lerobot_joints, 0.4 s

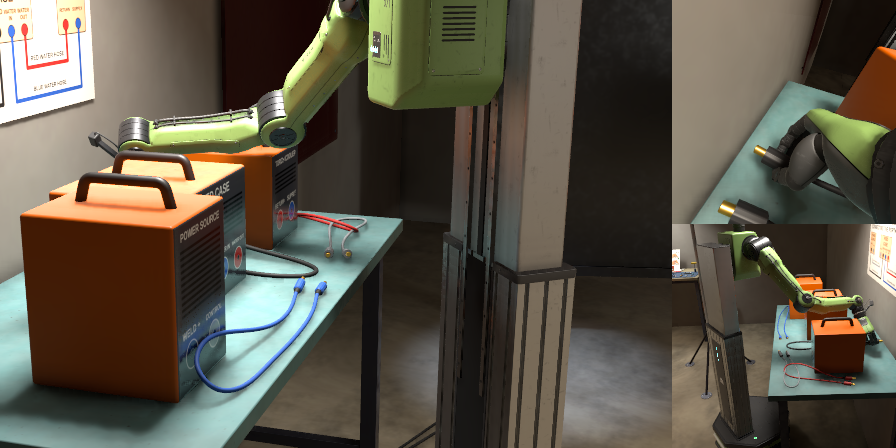R joints 16 39 65 -81 122, 456 -600 56, 35 -15 -93, -57 -82 -8, 20, tips 15 28 124, 23 64 126, 5 63 125, -10 43 55. Torso joints 844. Base. Camera 737 1395 588, -35 -90 -27, -93 35 1
{"j1.pos": 15.7, "j2.pos": 39.4, "j3.pos": 65.4, "j4.pos": -81.5, "j5.pos": 121.9, "grip.pos": 21, "thumb_x.pos": 15.4, "thumb_y.pos": 28.4, "thumb_z.pos": 124.1, "index_x.pos": 22.8, "index_y.pos": 64.3, "index_z.pos": 125.6, "middle_x.pos": 5.4, "middle_y.pos": 62.9, "middle_z.pos": 124.7, "ring_x.pos": -10.1, "ring_y.pos": 42.9, "ring_z.pos": 55.4, "t1.pos": 843.9, "forward.pos": 0.0, "left.pos": 0.0, "turn_left.pos": 0.0}

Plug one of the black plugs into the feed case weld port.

{"j1.pos": 11.6, "j2.pos": 40.9, "j3.pos": 83.7, "j4.pos": -97.6, "j5.pos": 114.3, "grip.pos": 5, "thumb_x.pos": 21.0, "thumb_y.pos": 66.2, "thumb_z.pos": 107.1, "index_x.pos": 20.4, "index_y.pos": 43.2, "index_z.pos": 117.6, "middle_x.pos": 5.1, "middle_y.pos": 46.4, "middle_z.pos": 116.7, "ring_x.pos": -10.1, "ring_y.pos": 42.9, "ring_z.pos": 55.3, "t1.pos": 843.9, "forward.pos": 0.0, "left.pos": 0.0, "turn_left.pos": 0.0}
